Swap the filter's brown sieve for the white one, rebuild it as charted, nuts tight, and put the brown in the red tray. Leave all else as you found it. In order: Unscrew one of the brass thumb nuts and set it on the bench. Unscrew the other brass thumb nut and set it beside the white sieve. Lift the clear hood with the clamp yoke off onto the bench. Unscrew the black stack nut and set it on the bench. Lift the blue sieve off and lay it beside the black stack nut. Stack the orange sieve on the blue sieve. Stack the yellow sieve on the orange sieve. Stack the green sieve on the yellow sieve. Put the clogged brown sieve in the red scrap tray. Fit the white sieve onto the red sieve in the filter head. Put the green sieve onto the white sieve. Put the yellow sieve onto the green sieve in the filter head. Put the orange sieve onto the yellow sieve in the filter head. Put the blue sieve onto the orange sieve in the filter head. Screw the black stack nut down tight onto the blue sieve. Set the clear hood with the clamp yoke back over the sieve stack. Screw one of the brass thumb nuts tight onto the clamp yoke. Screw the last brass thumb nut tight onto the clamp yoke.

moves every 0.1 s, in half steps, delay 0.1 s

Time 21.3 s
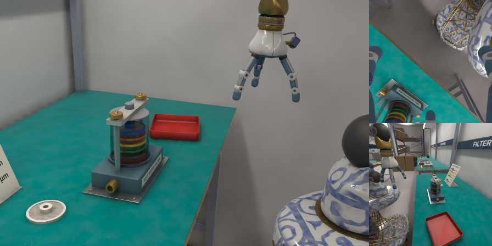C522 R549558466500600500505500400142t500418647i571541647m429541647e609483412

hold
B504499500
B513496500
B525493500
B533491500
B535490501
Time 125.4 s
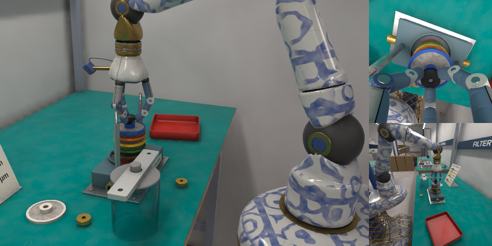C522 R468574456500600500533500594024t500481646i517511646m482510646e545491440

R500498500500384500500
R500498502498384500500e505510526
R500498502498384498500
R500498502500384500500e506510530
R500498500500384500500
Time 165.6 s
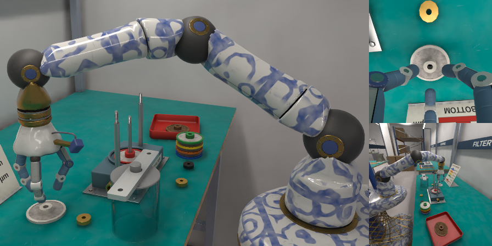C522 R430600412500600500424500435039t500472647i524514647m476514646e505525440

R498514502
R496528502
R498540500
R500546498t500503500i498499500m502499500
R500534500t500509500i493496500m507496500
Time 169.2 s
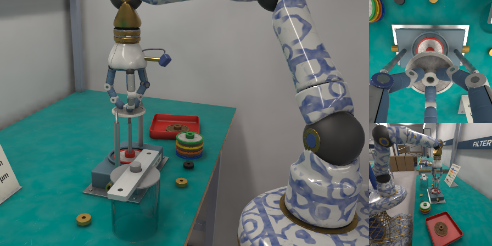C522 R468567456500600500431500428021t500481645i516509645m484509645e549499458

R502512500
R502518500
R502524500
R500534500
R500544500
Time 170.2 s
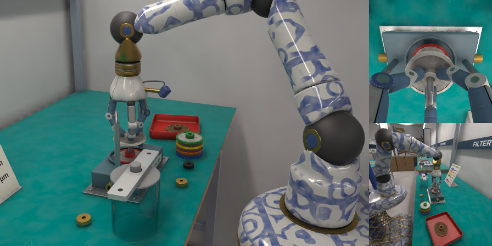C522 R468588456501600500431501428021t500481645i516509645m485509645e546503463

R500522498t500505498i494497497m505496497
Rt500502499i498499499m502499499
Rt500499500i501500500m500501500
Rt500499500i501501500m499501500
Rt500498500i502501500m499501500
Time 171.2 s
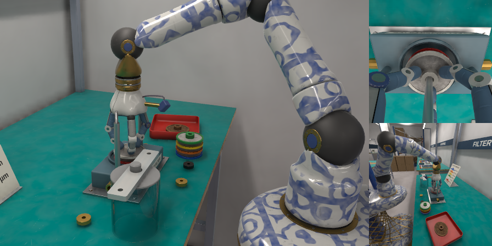C522 R468594456500600500431500428034t500475646i522512646m479512646e545505464

R500456500
R500428500
R502406500
R500398500e517478479
R504402504e517482483
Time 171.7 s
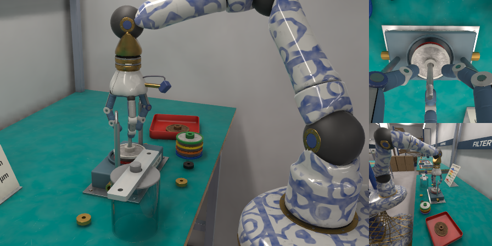C522 R468580456500600500431500428039t500472647i524513646m476514646e548501460

R511412513e519482485
R534430532e537480490
R563452557e558480495
R586488579
R597524589
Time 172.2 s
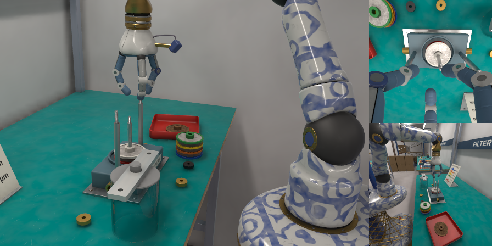C522 R475559463500600500431500428039t500472647i524513646m476514646e557495457

R601560594
R601586594e575512526
R590598581
R569596562500500500500
R540578536
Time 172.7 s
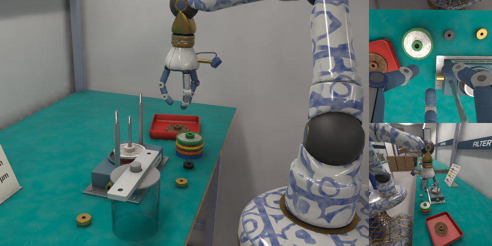C522 R501576487500600500431500428039t500472647i524513646m476514646e577496461

R517554517
R506528504
hold
R500500498
hold
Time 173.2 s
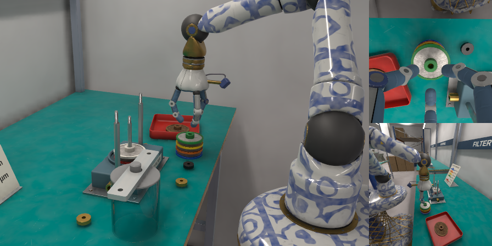C522 R506588492500600500431500428039t500472647i524513646m476514646e579499465

hold
R498510498
R498522498
R498536498
R500546498t500501500
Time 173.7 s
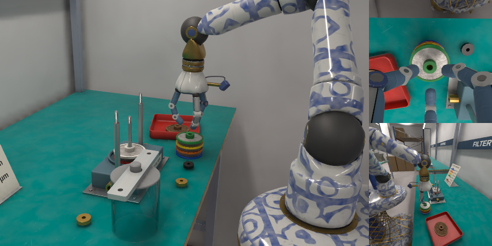C522 R506590491500600500431500428039t500472647i524513646m476514646e578500466

R500540498t500507500i495497500m505497500
R500524500t500511500i490495500m509494500
R500510500t500503499i496498499m504497499
Rt500501500i499500500m500500501
Rt500501500i500501500m500501500
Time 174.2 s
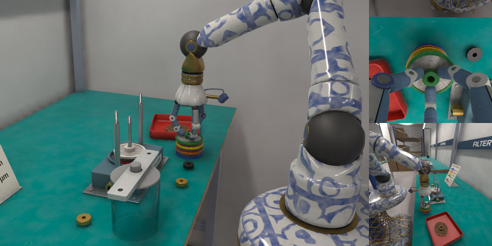C522 R506598491500600500431500428025t500480647i518510646m482510646e577502469

Rt500505499i495497499m504498499
Rt500508498i491495497m509495497
R500494500t500509496i489493495m511493495e506504504
R500484500
R502458502
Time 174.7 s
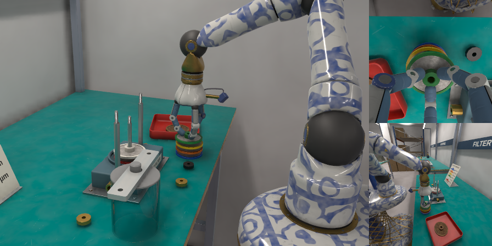C522 R506598491500600500431500428021t500482646i517510646m483510646e577502469

R500428500t500507497m510495495
R490406491
R477396479
R452392457e476478469
R425392434e453482475
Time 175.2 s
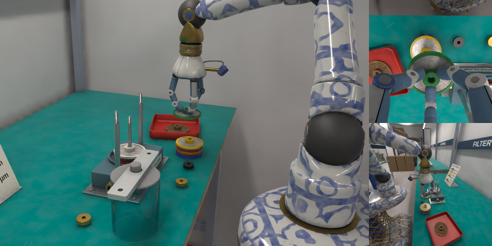C522 R501573487500600501431500428021t500483646i517509646m484510646e577495460

R406402417e433488478
R397420406e421496484
R397454406
R401490409
R420522426
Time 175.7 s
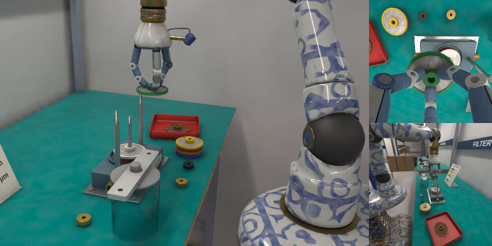C522 R476557464500600500431500428021t500483646i517509646m484510646e557495456

R443544447
R469548472
R489540489
R498522498i489495495
R500508500
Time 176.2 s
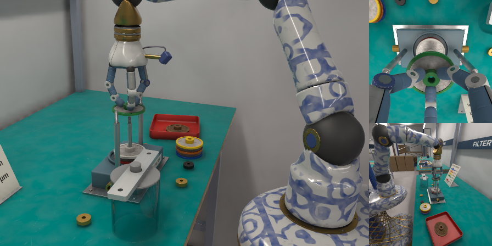C522 R468567456500600500431500428021t500483646i517510646m484510646e549498457

hold
hold
R502506500
R502512502
R502518502
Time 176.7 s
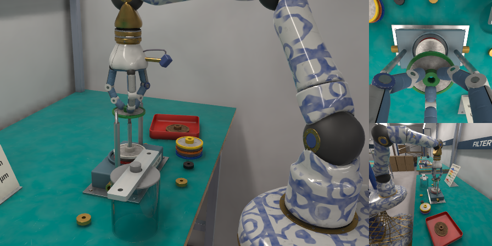C522 R468568456500600500431500428021t500483646i517510646m484510646e549498457

R500524500e497508512
R500530500
R500536500
R502548500
R500560500
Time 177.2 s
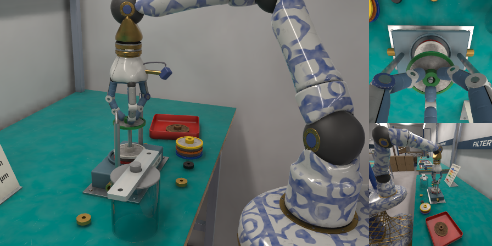C522 R468576456500600500431500428021t500483646i517510646m484510646e549500460

R500564500
R500560500
R500540500
R500520500t500505498i492496496m507496497
Rt500502499i497499499m502499499
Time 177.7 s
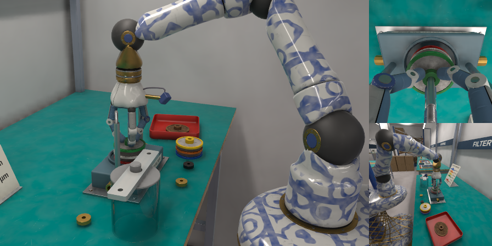C522 R468590457500600500431500428021t500483646i516510646m484510646e546503463

Rt500499500i501500500m499500500
Rt500499500i501501500m499501500
Rt500498500i502501500m499501500
Rt500497500i502501500m498501500
Rt500493500i506503500m495503500
Rt500491501i507504501m492504501
R500492500t500490501i508504501m492505501
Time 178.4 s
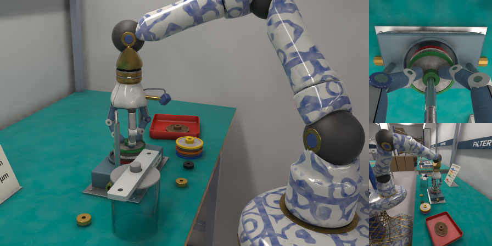C522 R468590457500600500431500428033t500476646i521512646m479512646e546503463

R500480500t500492501i507504501m493504501e504500500
R500454500t500498500i502501500m498501500e510492495
R500430500t500502500i499499500m501499500e513484487
R500410500
R500402502t500502500i498499500m502499500
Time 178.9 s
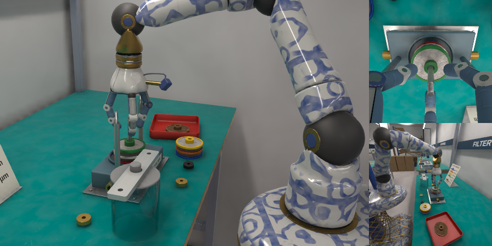C522 R468576457500600500431500428042t500471647i525514647m474515646e549500460

R510410509
R525424521
R550446547e548482497
R574472570e568484504
R592512585e578488506
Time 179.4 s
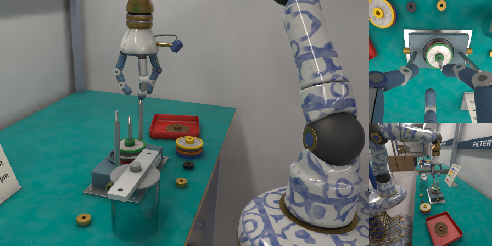C522 R478559466499600500431500428041t500472647i524514646m475514646e560495457

R599548589e578496510
R599578591e573506520
R596596585e563516527
R578604568e546522533
R555600549
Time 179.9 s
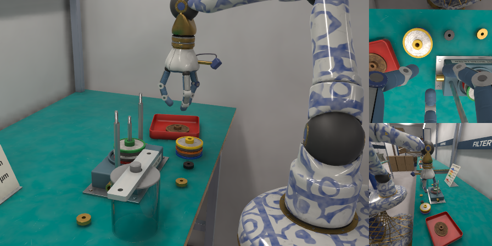C522 R503579488500600500431499428041t500472647i524514646m476514646e578497463

R529580526
R510554509
R500526500
hold
R500500498
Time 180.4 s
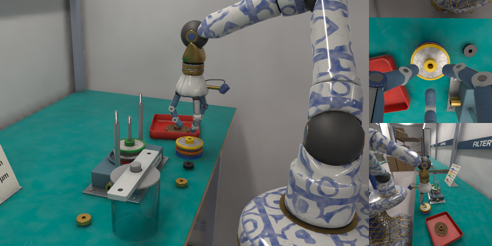C522 R506592492500600500431500428040t500472647i524514646m476514646e578500467

hold
R500500500
R500510500
R498524500
R498538498
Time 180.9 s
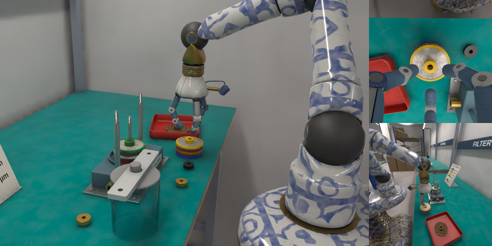C522 R506594491500600500431500428040t500472647i524514646m476514646e578500467

R500546498t500502500i499499500m501499500
R500538500t500507500i494496500m506497500
R500522500t500511500i490494500m510494500
R500510500t500503499i496498499m504498499
R500502500t500507497i491495496m509495496
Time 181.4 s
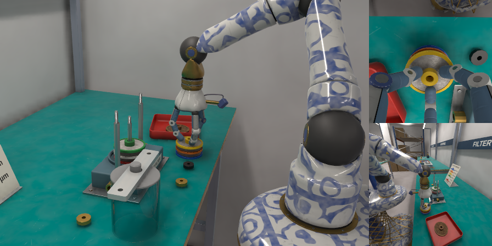C522 R506602491500600500431500428025t500480647i518510646m482510646e576503470

Rt500507496i490495495m509494495
Ri491495496m509495496
hold
R500490500i494496497m508496497
R500478500
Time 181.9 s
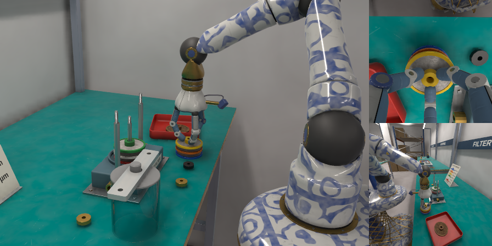C522 R506603491500600500431500428022t500481645i516509645m484509645e576503470

R500450500i494495497e513488487
R500422500
R494402496
R485390487
R458384464
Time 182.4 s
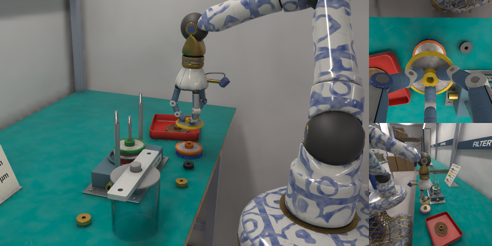C522 R505584491500600501431500428021t500481645i516509645m484509645e579498465

R431384436e460480470
R408398417
R397412406
R393446402
R397482404
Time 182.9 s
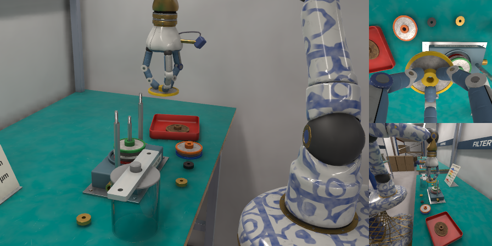C522 R485558472500600501431500428021t500481645i516509645m484509645e567493456

R416520423
R441546445
R468550470e469518514
R487540489
R498524498
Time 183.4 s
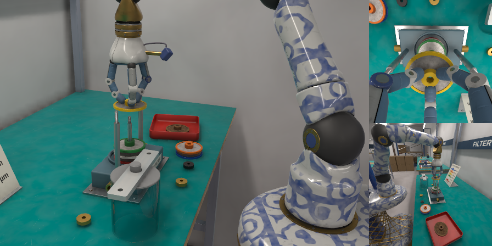C522 R468566457500600500431500428021t500481645i516509645m484509645e549498458

hold
hold
hold
R500506500t500506498m507495496
R498512500
R498518500
